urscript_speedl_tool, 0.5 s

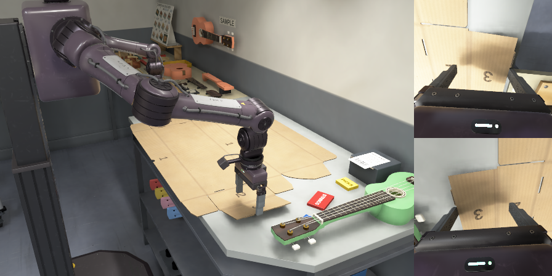R 112 641 957, -2 100 4, -41 -4 91, 110. L -256 641 1768, 2 100 -3, -41 4 91, 110. Base. Camera 683, -1 41 91, 100 2 0

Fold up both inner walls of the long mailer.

speedl(in_tool([0.039, 0.085, -0.091, 0.00, 0.00, 0.00]), a=5) # right
rq_move(0) # right
speedl(in_tool([0.040, -0.085, -0.092, 0.00, 0.00, 0.00]), a=5) # left
rq_move(0) # left
set_base([0.000, 0.000, 0.000])
